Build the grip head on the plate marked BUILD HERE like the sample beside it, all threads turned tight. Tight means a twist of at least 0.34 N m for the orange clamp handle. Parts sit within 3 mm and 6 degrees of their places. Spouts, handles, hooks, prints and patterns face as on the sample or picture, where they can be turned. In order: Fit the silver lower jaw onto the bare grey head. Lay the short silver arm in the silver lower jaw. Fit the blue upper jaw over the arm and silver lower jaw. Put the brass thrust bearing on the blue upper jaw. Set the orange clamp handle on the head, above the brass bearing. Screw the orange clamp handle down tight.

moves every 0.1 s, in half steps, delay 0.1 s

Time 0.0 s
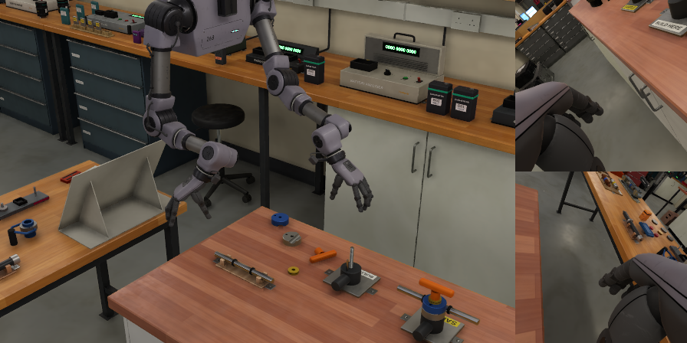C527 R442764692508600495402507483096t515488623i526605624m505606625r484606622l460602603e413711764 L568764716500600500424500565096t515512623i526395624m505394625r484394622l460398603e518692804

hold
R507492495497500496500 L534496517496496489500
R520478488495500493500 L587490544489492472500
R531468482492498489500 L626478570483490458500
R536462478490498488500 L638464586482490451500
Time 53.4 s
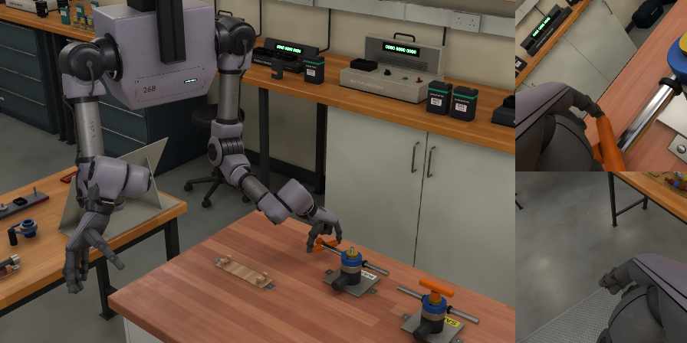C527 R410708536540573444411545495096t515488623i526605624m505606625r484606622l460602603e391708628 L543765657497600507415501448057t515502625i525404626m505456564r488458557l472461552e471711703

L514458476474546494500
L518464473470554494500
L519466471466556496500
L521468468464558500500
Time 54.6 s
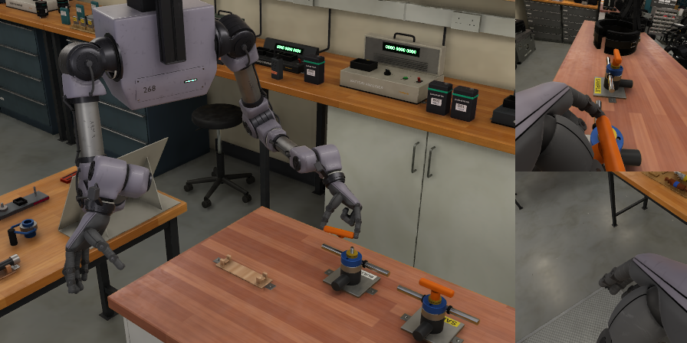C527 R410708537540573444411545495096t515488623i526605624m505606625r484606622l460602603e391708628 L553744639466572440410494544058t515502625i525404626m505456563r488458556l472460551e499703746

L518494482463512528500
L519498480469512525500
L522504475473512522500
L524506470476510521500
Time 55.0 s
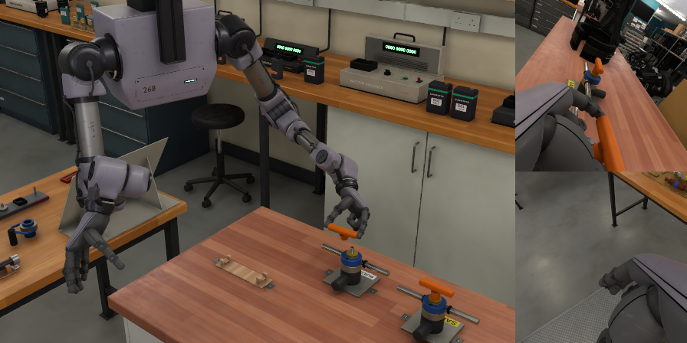C527 R410708536540573444411545495096t515488623i526605624m505606625r484606622l460602603e391708628 L555741635447545428417490555058t515502625i525404626m505456563r488458556l472460551e514697747

L522506469483508516500
L517506475
L510504485498502504500
hold
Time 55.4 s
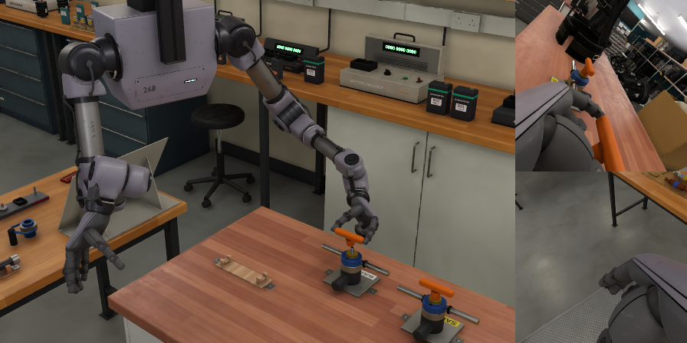C527 R410708536540573444411545495096t515488623i526605624m505606625r484606622l460602603e391708628 L559742628439529427422489561058t515502625i525404626m505456563r488458556l472460551e521697738

hold
hold
L502510501499500497500
L504516502
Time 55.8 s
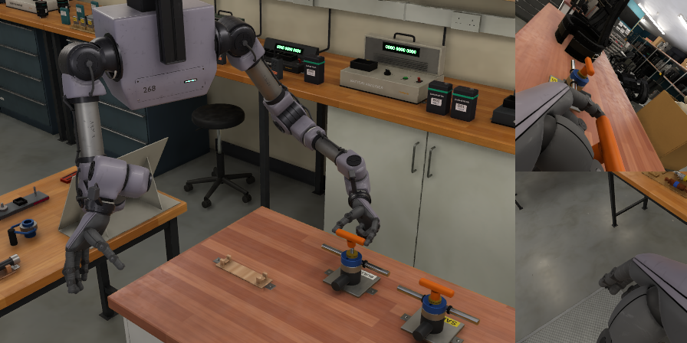C527 R410708536540573444411545495096t515488623i526605624m505606625r484606622l460602603e391708628 L559742628438528427422489561058t515502625i525404626m505456563r488458556l472460551e521698737

L503514504
L504510504497500501500
L505508507491500509500
L507508508483500516500
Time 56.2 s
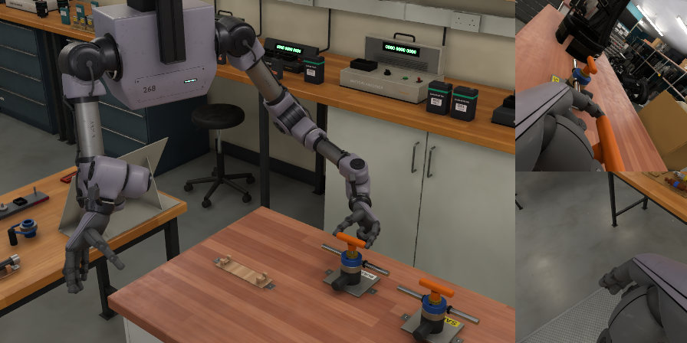C527 R410708536540573444411545495096t515488623i526605624m505606625r484606622l460602603e391708628 L560745628438527426422490562058t515502625i525404626m505456563r488458556l472460551e521698735

L506508505476500521500
L504510502473500522500
L502504501482500513500
L500500500
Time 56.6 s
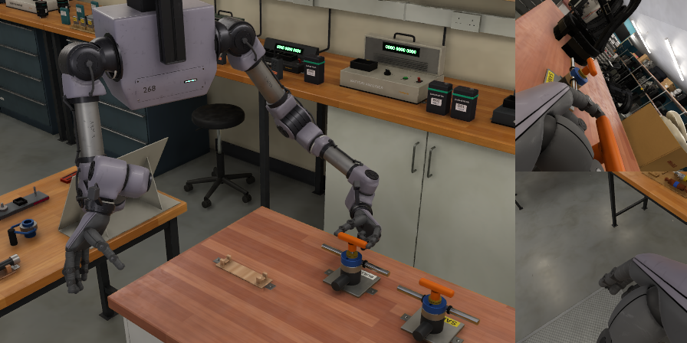C527 R410708536540573444411545495096t515488623i526605624m505606625r484606622l460602603e391708628 L561746629436505423423489563058t515502625i525404626m505456563r488458556l472460551e524698729

hold
hold
L502506501495502506500
L504510502491506509500
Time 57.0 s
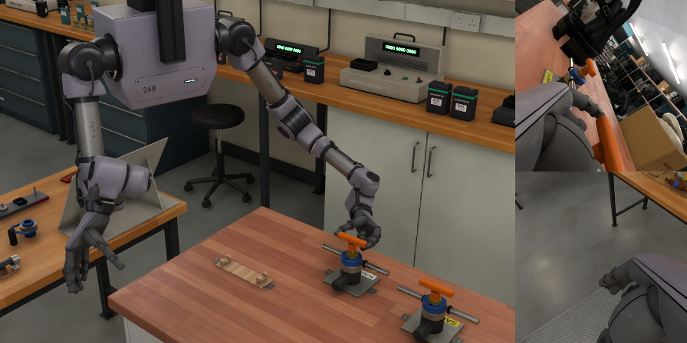C527 R410708537540573444411545495096t515488623i526605624m505606625r484606622l460602603e391708628 L561746629436503424424490564058t515502625i525404626m505456563r488458556l472460551e524698727

L503510499492510507500
L502508496496512503500
L502504496500518500500
L504502497501520498500
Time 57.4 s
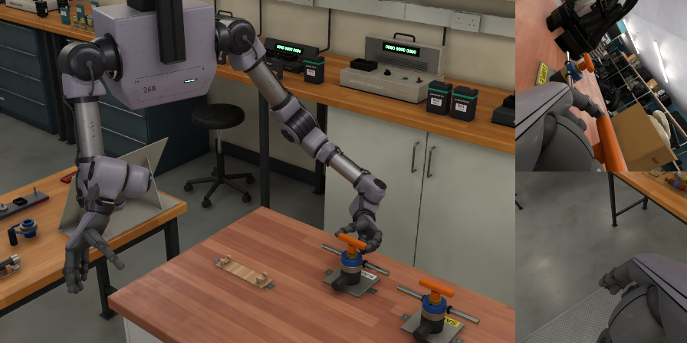C527 R410708537540573444411545495096t515488623i526605624m505606625r484606622l460602603e391708628 L561748629430496429429490570058t516503625i525404626m505456563r488458556l472460551e527698719

L504502497500514500500
hold
L500502500
hold
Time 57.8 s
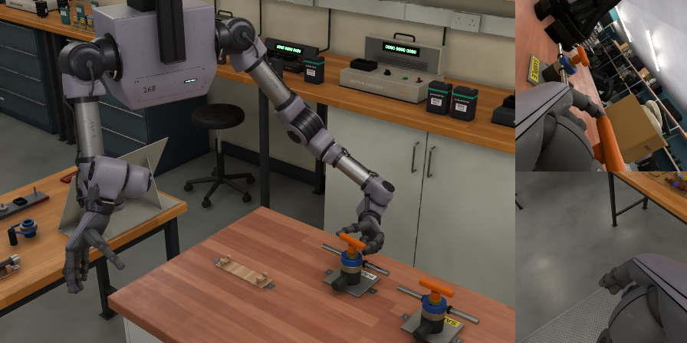C527 R410708537540573444411545495096t515488623i526605624m505606625r484606622l460602603e391708628 L561748629424496435435490576058t516503625i525405626m505456563r488458556l472460551e531695711

Lt501484501i499515501
Lt500495501i500505501
Lt500501500i500499500
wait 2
Lt500500501i500499500
Lt500501501i500500501
Lt499506499i500497500m500501503r500501503l500501502
Lt499507498i500494499m500501507r500501505l500501504
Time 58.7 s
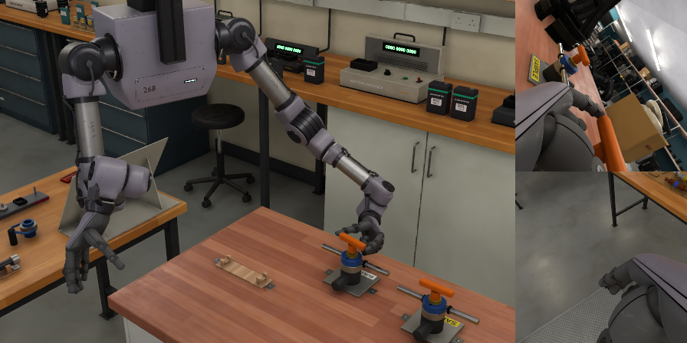C527 R410708536540573444411545495096t515488623i526605624m505606625r484606622l460602603e391708628 L561748629424497435435490576063t516507625i525401626m505456563r488458556l472460551e531695711

Lt499505498i500494498m500501509r500501505l500501504
L500496500r500501506l500501505
L502488501i500498499m500500505r500501505l500501504
L504476504503500495500l500501504
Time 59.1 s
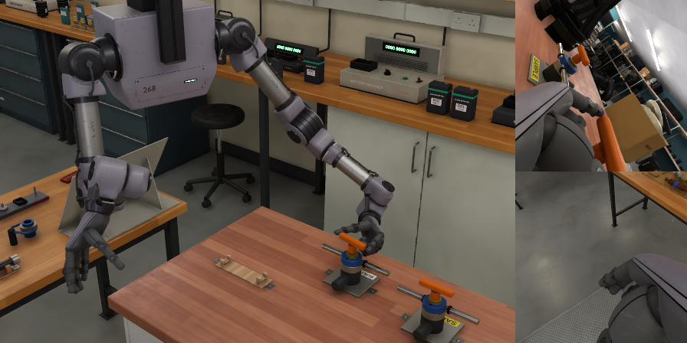C527 R410708536540573444411545495096t515488623i526605624m505606625r484606622l460602603e391708628 L561748629424497435435490576071t515512623i526397625m505457571r489459562l473462556e531696711

L509466509505500489500
L509460513510500480500t500499501r500500501
L509460513515498470500
L505466512521498459500
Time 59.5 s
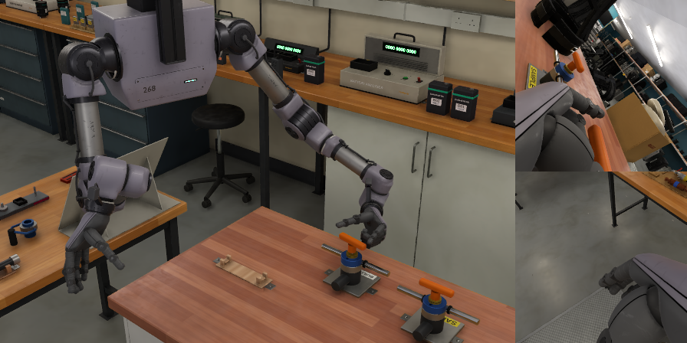C527 R410708536540573444411545495096t515488623i526605624m505606625r484606622l460602603e391708628 L563742631424506435435492575070t515513623i525399626m505457574r489460565l473463560e530695723

L500474509523496449500
L496480507526494444500
L495482506528492445500
L494482504527492446500
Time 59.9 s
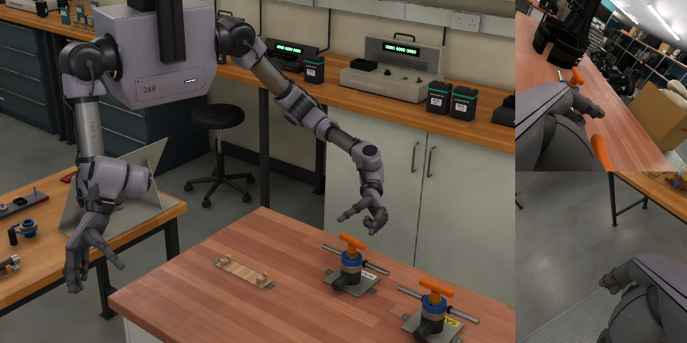C527 R410708536541573444411546495096t515488623i526605624m505606625r484606622l460602603e391708628 L564738634435543437431502573069t515512623i525399626m505457574r489460566l473463560e529692740

L495482502525490450500
L495486502524488452500
L492488503527486451500
L492490503528484449500
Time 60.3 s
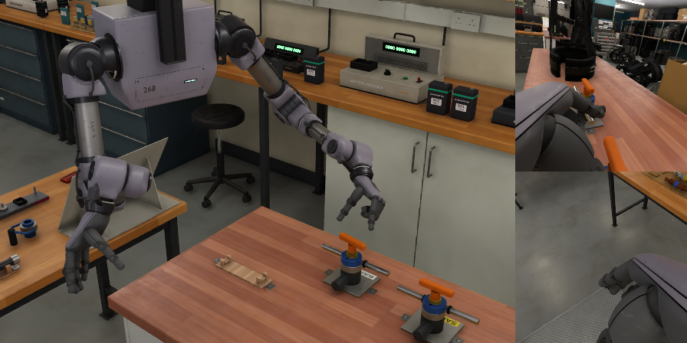C527 R410708536540573444411545495096t515488623i526605624m505606625r484606622l460602603e391708628 L564735635461575446430514570069t515512623i525399626m505457574r489460566l473463560e520694746

L494490504531482448500
L494492504533478447500
L493494501531478453500
L493496501527480460500
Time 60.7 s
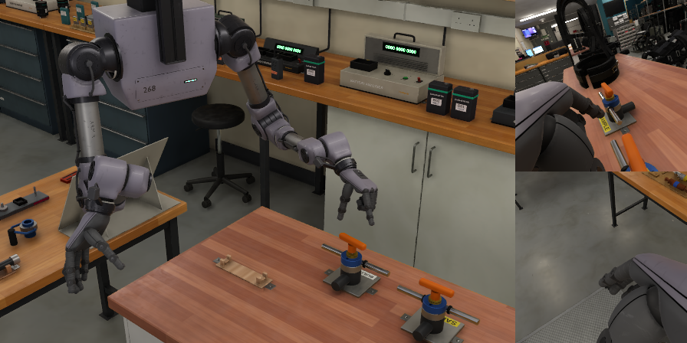C527 R410708537540573444411545495096t515488623i526605624m505606625r484606622l460602603e391708628 L564733636500592462429527565069t515512623i525399626m505457574r489460566l473463560e501705738

L496498500520486470500
L497502501514490480500
hold
hold
